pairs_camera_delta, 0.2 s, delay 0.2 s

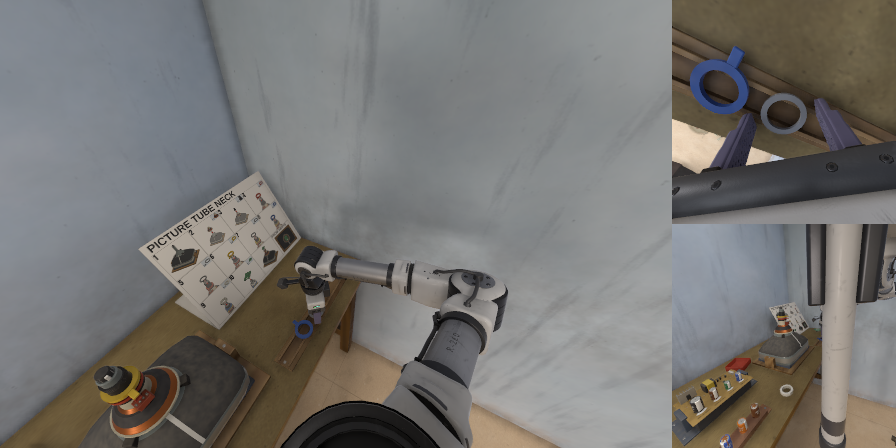R -63 264 763, 0 75 66, -21 -64 74, 67. Base. Head 13 41. Camera 727, 0 -75 -66

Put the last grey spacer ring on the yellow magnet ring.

position x=+0 y=+0 z=+0 grip=-25 | base forward=+0 left=+0 turn_left=+0.0 | head pan=+0.1 tilt=+0.0
